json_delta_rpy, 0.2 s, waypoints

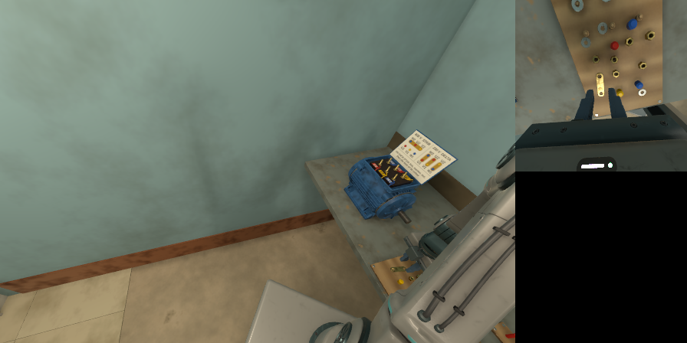R 404 -188 56, -1 0 -100, -89 -45 1, 24. Base. Camera -2 181 749, 64 26 -73, 38 -92 0

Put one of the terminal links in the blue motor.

{"arm": {"position": {"x": 0.5, "y": 1.3, "z": -17.5}, "rotation": {"roll": -0.1, "pitch": -0.1, "yaw": -0.6}}, "base": {"forward": 1.2, "left": 0.0, "turn_left": -0.1}}
